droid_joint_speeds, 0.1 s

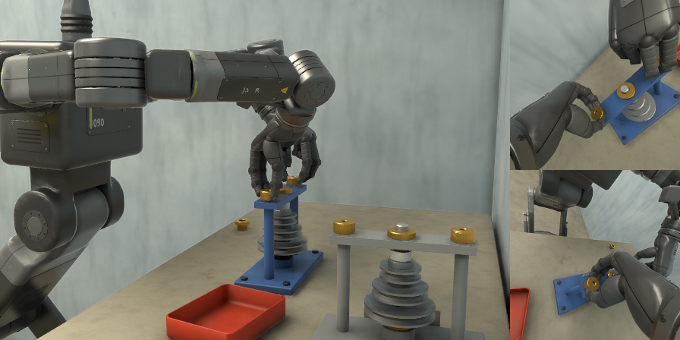R joints 94 26 -93 73 130 -88 -92, 461 -78 978, 0 1 -100, -74 67 1, 23, tips 16 27 124, 24 65 125, 6 65 125, -10 43 56, -22 41 51. L joints 106 37 -105 119 59 -69 81, 460 79 978, 0 -1 -100, -98 18 0, 22, tips 15 -29 124, 23 -66 125, 6 -66 125, -10 -43 56, -22 -42 51. Torso joints 292. Base. Camera 781 -1010 1168, -34 93 -15, 94 35 -1

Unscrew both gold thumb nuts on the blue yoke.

[0.00, -0.63, -0.03, -0.61, -0.35, -1.11, -1.58, 0.92, 0.001, -0.028, 0.010, 0.000, 0.009, 0.000, 0.000, 0.000, 0.000, 0.000, 0.000, 0.000, 0.000, 0.000, 0.000, -0.10, -0.66, 0.14, -0.40, 0.38, -1.33, 1.74, 0.92, -0.006, 0.011, 0.000, 0.000, 0.000, 0.000, 0.000, 0.000, 0.000, 0.000, 0.000, 0.000, 0.000, 0.000, 0.000, -0.001, 0.000, 0.000, 0.00]
